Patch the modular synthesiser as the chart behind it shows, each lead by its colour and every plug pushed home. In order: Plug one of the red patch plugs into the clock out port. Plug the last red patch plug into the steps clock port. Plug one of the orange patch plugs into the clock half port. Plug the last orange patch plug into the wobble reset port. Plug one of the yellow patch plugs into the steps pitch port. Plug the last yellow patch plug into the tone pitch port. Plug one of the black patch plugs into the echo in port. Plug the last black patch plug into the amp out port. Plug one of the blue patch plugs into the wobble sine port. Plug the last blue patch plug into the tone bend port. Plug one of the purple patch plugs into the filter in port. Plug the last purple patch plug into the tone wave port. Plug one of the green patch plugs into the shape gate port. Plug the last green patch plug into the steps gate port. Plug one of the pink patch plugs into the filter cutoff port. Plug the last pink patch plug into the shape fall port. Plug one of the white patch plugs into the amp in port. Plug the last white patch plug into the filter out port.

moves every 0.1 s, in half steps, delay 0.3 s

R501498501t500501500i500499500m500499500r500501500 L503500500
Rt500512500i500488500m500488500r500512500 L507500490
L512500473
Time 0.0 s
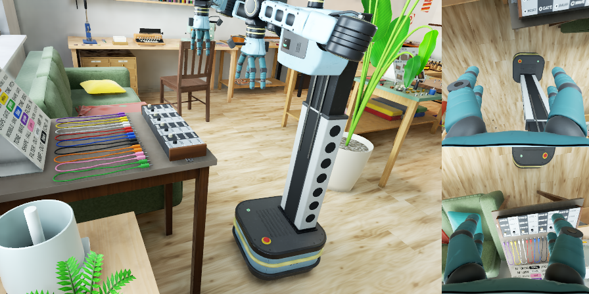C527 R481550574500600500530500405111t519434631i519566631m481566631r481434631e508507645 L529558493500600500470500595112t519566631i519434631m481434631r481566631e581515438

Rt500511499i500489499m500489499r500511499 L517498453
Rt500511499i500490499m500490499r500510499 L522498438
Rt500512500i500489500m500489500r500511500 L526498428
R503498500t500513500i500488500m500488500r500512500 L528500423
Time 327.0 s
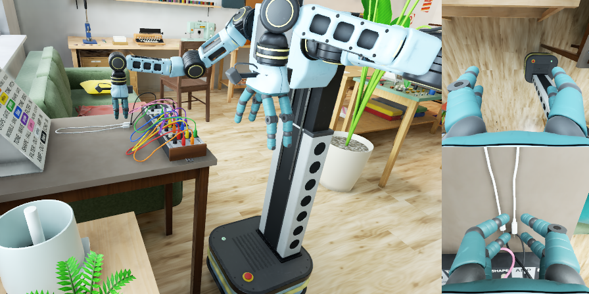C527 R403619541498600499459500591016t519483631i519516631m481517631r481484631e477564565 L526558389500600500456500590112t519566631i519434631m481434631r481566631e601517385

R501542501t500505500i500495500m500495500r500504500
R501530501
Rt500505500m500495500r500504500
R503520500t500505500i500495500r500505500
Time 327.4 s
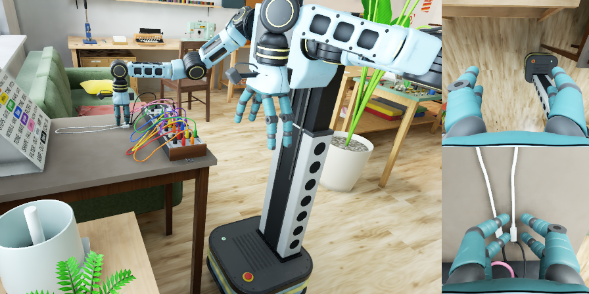C527 R403626542498600499460500591016t519483631i519516631m481517631r481484631e478566564 L526558389500600500456500590112t519566631i519434631m481434631r481566631e601517385

Rt500505500i500495500
Rt500505500i500495500r500505500
Rt500505500i500495500r500499500
R503520503499500501500t500506500i500495500
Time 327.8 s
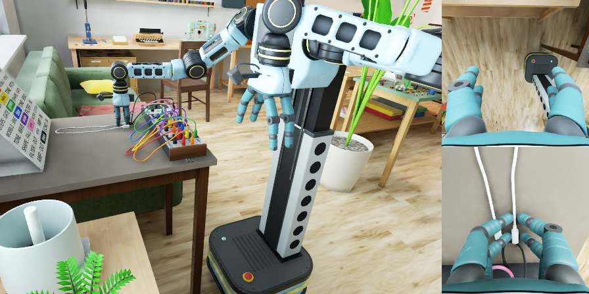C527 R403627542498600500459500591003t519490631i519510631m481516631r481486631e477565563 L527558389500600500456500590112t519566631i519434631m481434631r481566631e601517385

Rt500506500i500494500m500499500r500499500
Rt500507499i500493499
R502520504t500507497i500490496m500492498r500508498
R502510504t500515492i500478488m500479491r500520492
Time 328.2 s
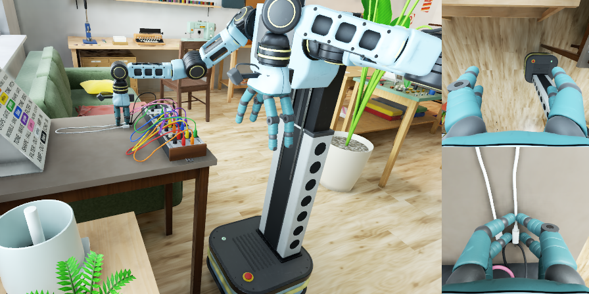C527 R403627541498600499459500591000t519493632i519509632m481513631r481486631e477565563 L527558389500600500456500590112t519566631i519434631m481434631r481566631e601517385

R502498504t500522486i500468479m500470483r500529484
R502480504t500524485i500466477m500470481r500530482
R503464503t500523486m500470482
R504462501i500467478
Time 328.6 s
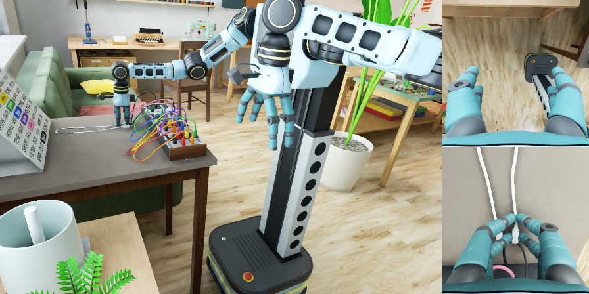C527 R403627541497600499459500591000t519494632i519508632m481511631r481489630e478566563 L526558389500600500456500590112t519566631i519434631m481434631r481566631e601517385

R504476501
hold
hold
hold
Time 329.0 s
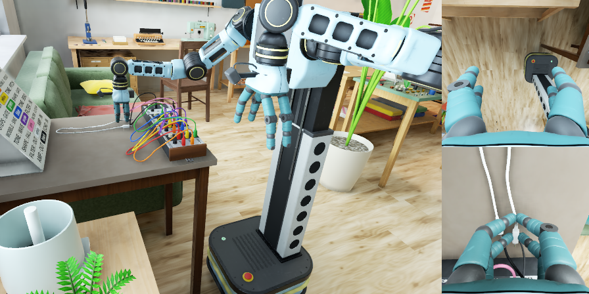C527 R403622542498600499459500591000t519495632i519507632m481511631r481489630e478566565 L526558389500600500456500590112t519566631i519434631m481434631r481566631e601517385

hold
hold
hold
hold
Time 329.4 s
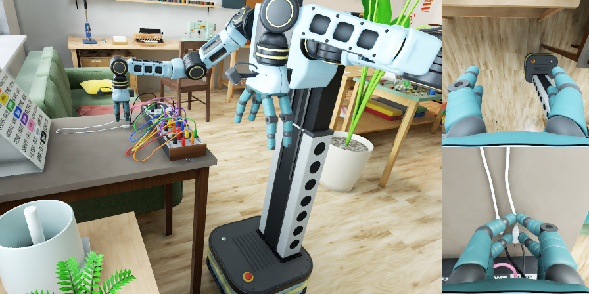C527 R403622542498600499459500591000t519495632i519507632m481511631r481489630e478566565 L526558389500600500456500590112t519566631i519434631m481434631r481566631e601517385

R488484495
R476466488499500504500
R470432486496500519500
R480404489494500536500e520512540
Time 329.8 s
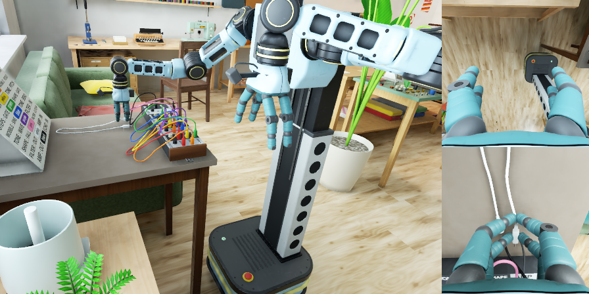C527 R403622542498600499459500591000t519495632i519507632m481511631r481489630e478566565 L526558389500600500456500590112t519566631i519434631m481434631r481566631e601517385

R501388499492502553500
R523384508490502561500
R542392517488504566500
R555402523487504564500
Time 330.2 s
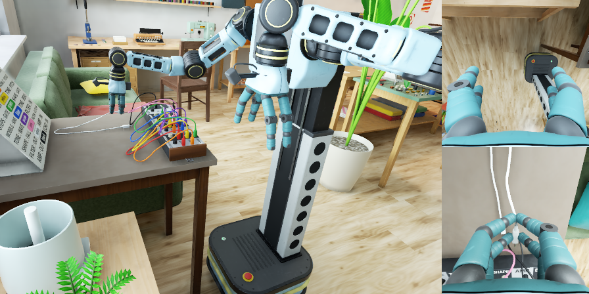C527 R398610539486599497460497592000t519495632i519507632m481511631r481489630e477565565 L526558389500600500456500590112t519566631i519434631m481434631r481566631e601517385

R565416527484506564500
R575426528480504563500
R583440531477502563500
R592452533473500562500
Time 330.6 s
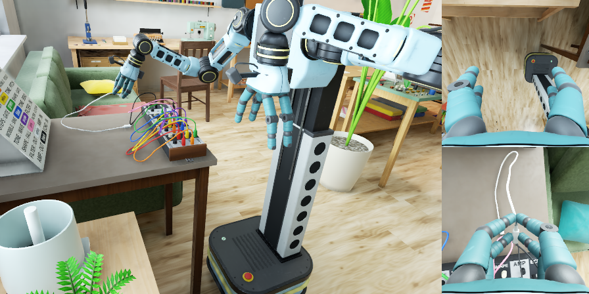C527 R404592542451587492465489593000t519495632i519507632m481511631r481489630e491572580 L526558389500600500456500590112t519566631i519434631m481434631r481566631e601517385

R599468535470496559500
R602482537468492558500
R603496539470488556500
R603510539468484555500
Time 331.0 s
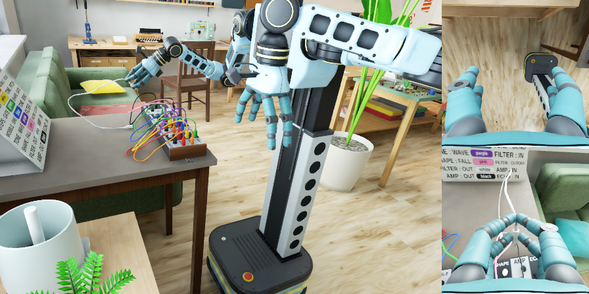C527 R417582546424562482470490595000t519495632i519507632m481511631r481489630e516578590 L526558389500600500456500590112t519566631i519434631m481434631r481566631e601517385

R595530539471484552500
R581552537471484549500
R559578530476488543500
R539594523480488536500e472476539
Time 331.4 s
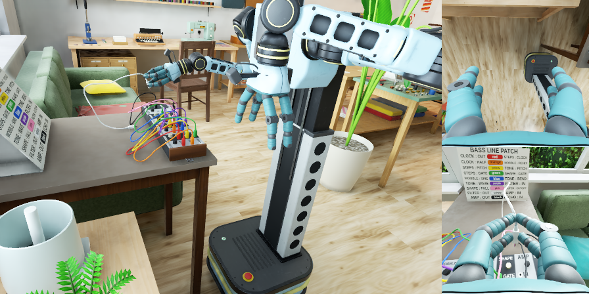C527 R433581551411531467464497593000t519495632i519507632m481511631r481489630e551572594 L526558389500600500456500590112t519566631i519434631m481434631r481566631e601517385

R522592515488492524500e464508515
R510578507
R502556510
R496542516
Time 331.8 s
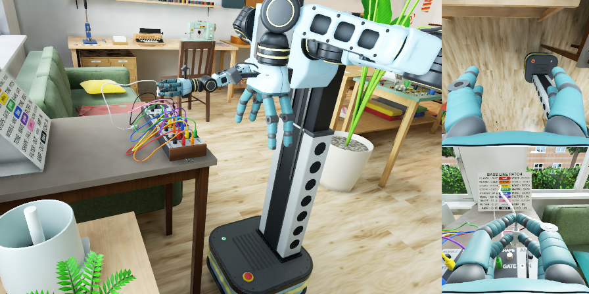C527 R443593555409504458458500591000t519495632i519507632m481511631r481489630e558558604 L526558390500600500456500590112t519566631i519434631m481434631r481566631e601517385

R494530524
R491522527
hold
R496506507
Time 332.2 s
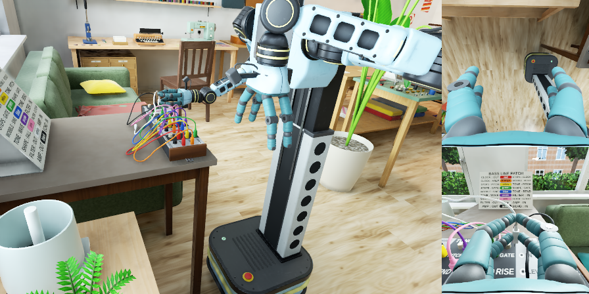C527 R443602557410500456456500590000t519495632i519507632m481511631r481490630e553561604 L526558389500600500456500590112t519566631i519434631m481434631r481566631e601517385

hold
hold
R501500501
hold
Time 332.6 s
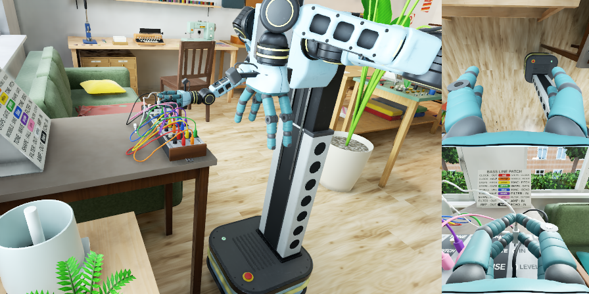C527 R441605560410500456456500590000t519495632i519507632m481511631r481490630e550561606 L526558390500600500456500590112t519566631i519434631m481434631r481566631e601517385

hold
hold
hold
hold
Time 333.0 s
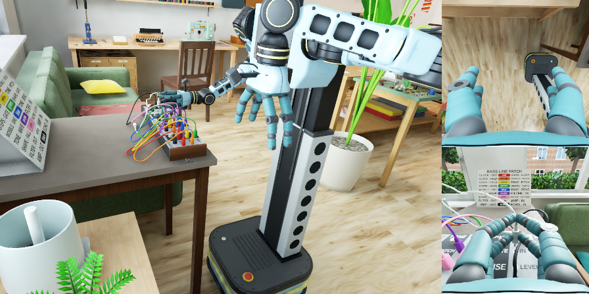C527 R441605560410500456456500590000t519495632i519507632m481511631r481490630e550562606 L526558389500600500456500590112t519566631i519434631m481434631r481566631e601517385

hold
hold
hold
hold
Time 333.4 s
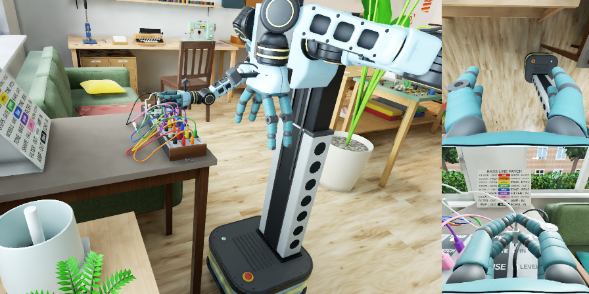C527 R441605560410500456456500590000t519495632i519507632m481511631r481490630e550562606 L526558389500600500456500590112t519566631i519434631m481434631r481566631e601517385

hold
hold
hold
hold
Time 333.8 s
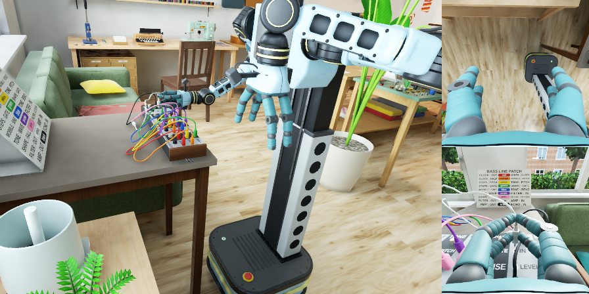C527 R441605560410500456456500590000t519495632i519507632m481511631r481490630e550562606 L526558389500600500456500590112t519566631i519434631m481434631r481566631e601517385

hold
hold
hold
hold
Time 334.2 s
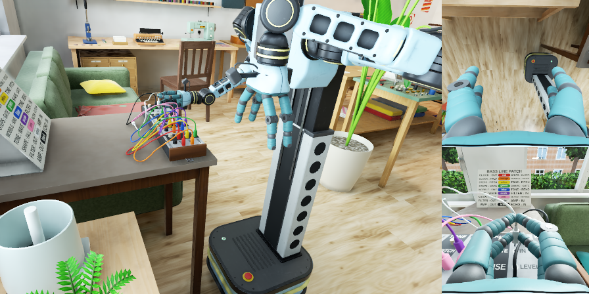C527 R441605560410500456456500590000t519495632i519507632m481511631r481490630e550562606 L526558389500600500456500590112t519566631i519434631m481434631r481566631e601517385

R503504500501500501500
R501508499504500504500
R503512497507500504500
R501514499507500504500
R503514500
R501514501
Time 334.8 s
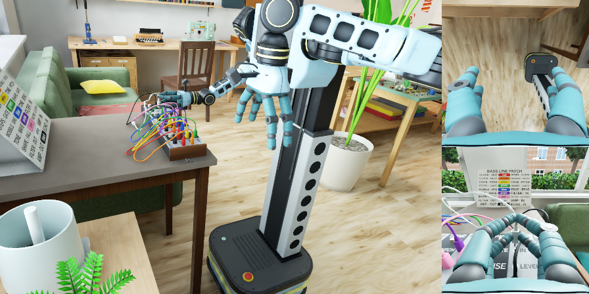C527 R442605559410500456456498590000t519495632i519507632m481511631r481490630e550562605 L526558389500600500456500590112t519566631i519434631m481434631r481566631e601517385

R501516501
R500514500
R500512500
R501508501
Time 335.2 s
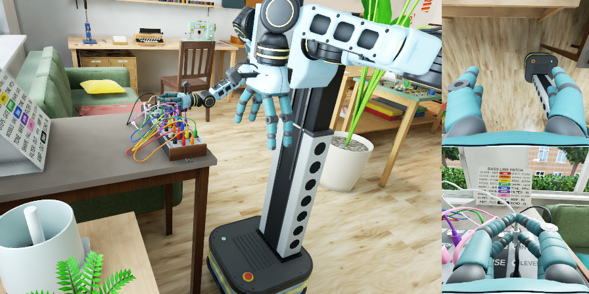C527 R442608559410500456456495590000t519495632i519507632m481511631r481490630e550563604 L526558389500600500456500590112t519566631i519434631m481434631r481566631e601517385

R501506501r500528483
hold
hold
hold
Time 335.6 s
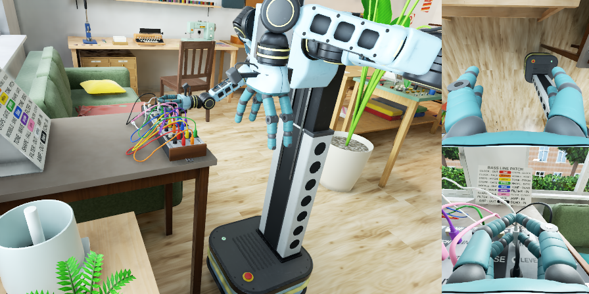C527 R442609559410499456456495590000t519495632i519507632m481511631r481490630e549564604 L526558389500600500456500590112t519566631i519434631m481434631r481566631e601517385

hold
R497502500t500521488i500471481m500473484r500525485
R494504497t500516491i500477486m500479489r500519490
Rt500513493i500481490m500484492r500515493
R496502499t500511494i500484492m500487494r500511495
Rt500510496i500487494m500489496r500509497
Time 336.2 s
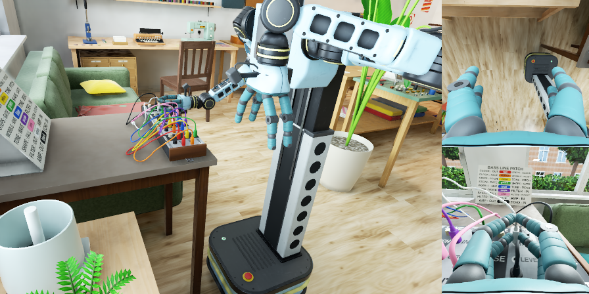C527 R442610559410499456456495590000t519495632i519507632m481511631r481490630e549564604 L526558389500600500456500590112t519566631i519434631m481434631r481566631e601517385

Rt500509496i500489495m500491496r500507497
Rt500508497i500490496m500492497r500506498
Rt500507497i500491496m500493498r500505498
Rt500509496i500489495m500491497r500507497
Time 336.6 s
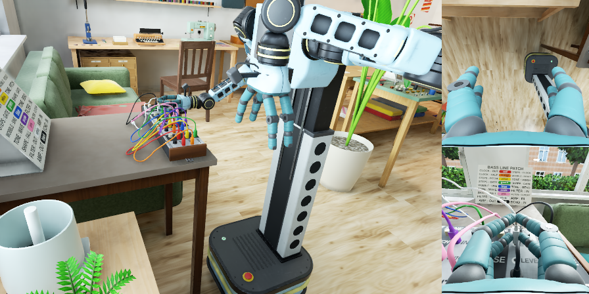C527 R441610559410500456456495590000t519494632i519507632m481512631r481489630e548565604 L526558389500600500456500590112t519566631i519434631m481434631r481566631e601517385

Rt500519489i500472483m500474486r500524487
Rt500531478i500458464m500459469r500540470
R497504500t500538467i500451446m500452452r500547454
R497506500m500452452
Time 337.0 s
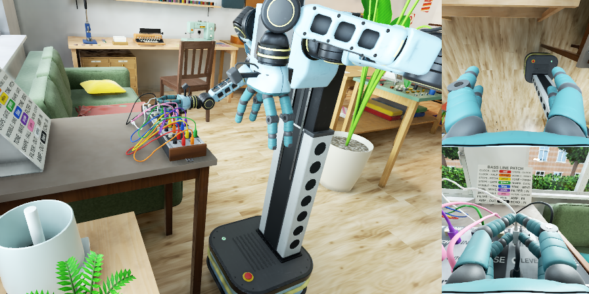C527 R441610559410500456456495590000t518494632i519507632m481512631r481489630e548565604 L526558389500600500456500590112t519566631i519434631m481434631r481566631e601517385

R497510500r500546454
R497516500t500536469
R497522500
R497526500
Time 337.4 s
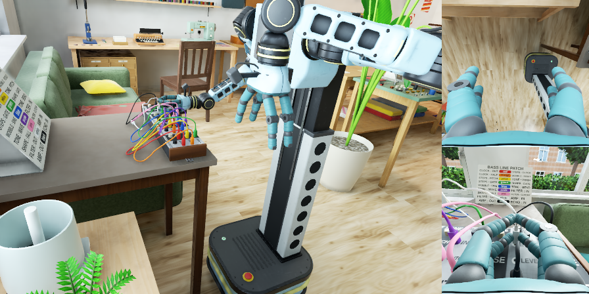C527 R441610559410500456456495590000t518496631i519505631m481511630r481491630e548565604 L526558389500600500456500590112t519566631i519434631m481434631r481566631e601517385

hold
hold
hold
hold
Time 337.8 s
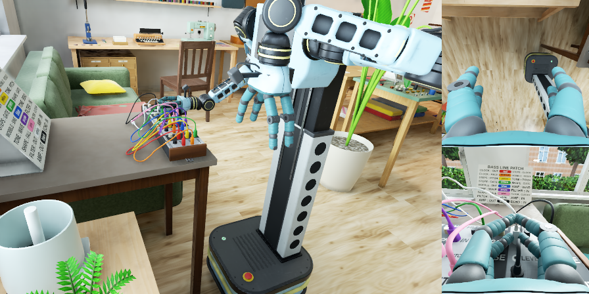C527 R441611559410499456456494590000t518496631i519505631m481511630r481491630e548566603 L527558389499600500456500590112t519566631i519434631m481434631r481566631e601517385

R496516502
R497516503
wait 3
R499512501499500499500t500533473i500455454m500454458r500543460
R499508501t500518487i500472478m500469480r500528481
R500506500t500496498i500499497m500495497r500503498
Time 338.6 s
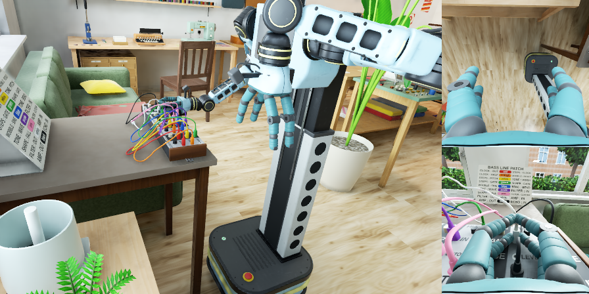C527 R442612559410498456456494590000t519496631i519505631m481511630r481491630e547566603 L527558389499600500456500590112t519566631i519434631m481434631r481566631e601517385

R501502501t500488500i500511500m500505500r500493501
Rt500488501i500513501m500506500r500492501
R506496503t500492502i500514502m500505501
R512476505504500501500t500497501i500507501m500504501r500494501
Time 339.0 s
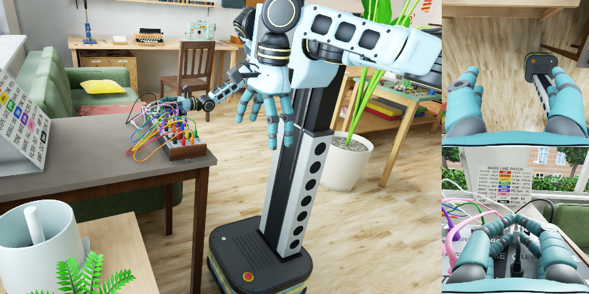C527 R442612559410498456456495590000t518493629i519506630m481513631r481489630e548566603 L526558389500600500456500590112t519566631i519434631m481434631r481566631e601517385

R519452506514502502500i500501500
R516422501540506504500r500500501
R510406493570508507500m500499500r500502500
R499402483591510508500
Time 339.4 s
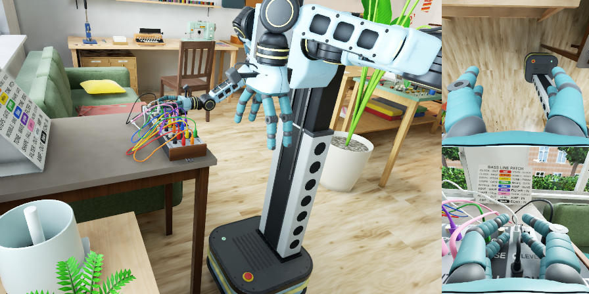C527 R443610559410499456456494590019t518483631i519518631m481518631r481482631e549565604 L526558389500600500456500590112t519566631i519434631m481434631r481566631e601517385

R488410478602508508500i500499500m500498500
R472424474603506503500
R458438472602504499500e484552455
R441456467597504489500e431566474
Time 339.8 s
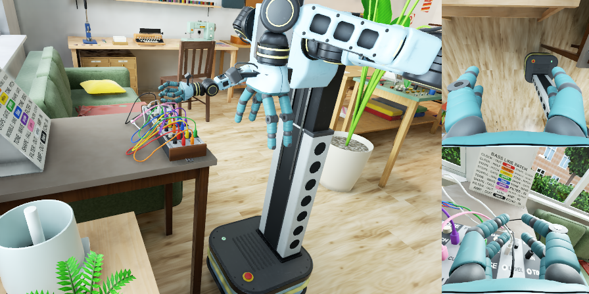C527 R444596558408512463461458582018t518483631i519517631m481518631r481483631e560560601 L526557390500600500456500590112t519566631i519434631m481434631r481566631e601517385

R427470464591504481500e377572495
R417482463581500469500e323564511
R414490464569496458500
R417498466556490446500
